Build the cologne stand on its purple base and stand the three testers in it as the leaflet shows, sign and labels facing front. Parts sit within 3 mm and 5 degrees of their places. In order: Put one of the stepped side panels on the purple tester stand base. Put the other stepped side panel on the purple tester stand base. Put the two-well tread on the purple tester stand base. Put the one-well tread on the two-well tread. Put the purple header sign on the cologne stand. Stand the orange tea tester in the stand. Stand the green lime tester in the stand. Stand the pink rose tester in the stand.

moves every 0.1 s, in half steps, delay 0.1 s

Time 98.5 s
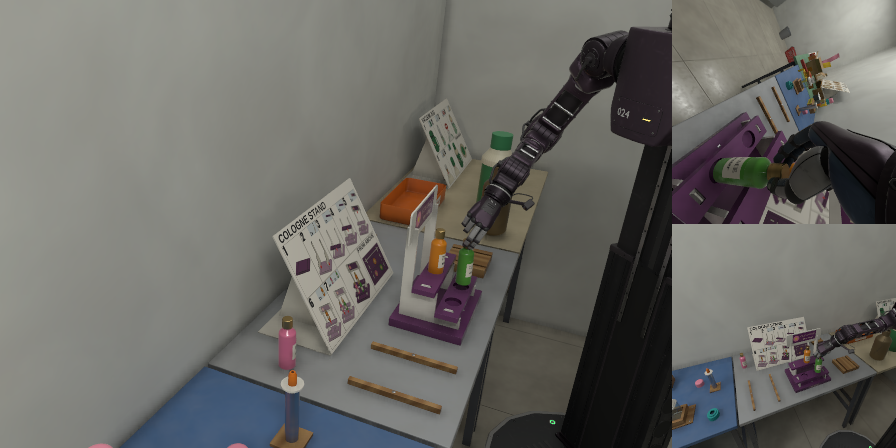C525 R588654569461590517460500409017t513524604i520552605m505555605r491536547l482535543e647603640

R501504497499498503500
R499504498
R499506498499498503500
R499506498501498502500
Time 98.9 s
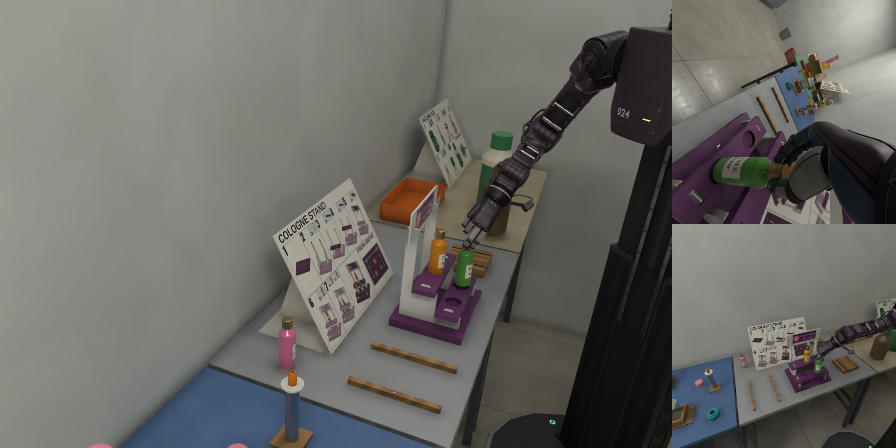C525 R588655569460590517461499408017t512524604i520552605m505555605r491536547l482535543e647603640

R501508497
R501508497
R501510497
R502510499
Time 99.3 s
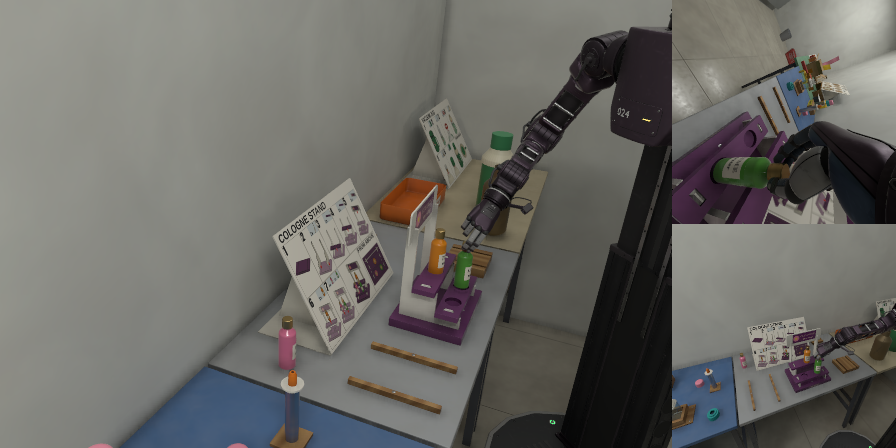C525 R588656569459590517461500408017t513524604i520552605m505555605r491536547l482535543e647603639

R502510499
R502510499
R501510497
R501506497
